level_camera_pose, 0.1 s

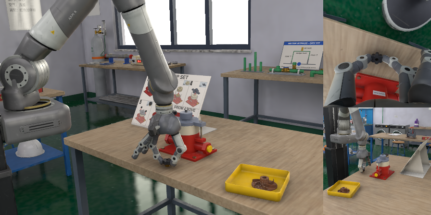R -5 454 1117, 0 100 0, -87 0 50, 25, tips 0 -26 175, 30 118 162, 0 22 177, -30 117 164. Base. Camera 484, -1 23 97, 100 5 0
R499614529500600500413500550025t500500500i500500500m500500500r500500500 B500500500

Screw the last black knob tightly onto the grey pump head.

R500607530500600500413500550010t500508498i500492506m500489497r500492506
